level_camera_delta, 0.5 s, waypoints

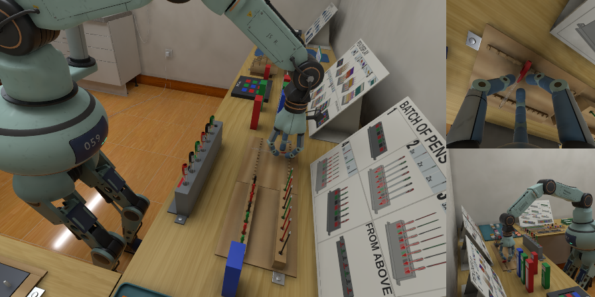R 213 454 569, 0 100 0, -26 0 -97, 21, tips 0 -19 146, 16 9 146, -16 9 146. Base. Camera 1270, 4 62 78, 100 -6 0

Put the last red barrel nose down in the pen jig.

R500511500500500500499t500503500i499499500m501499500
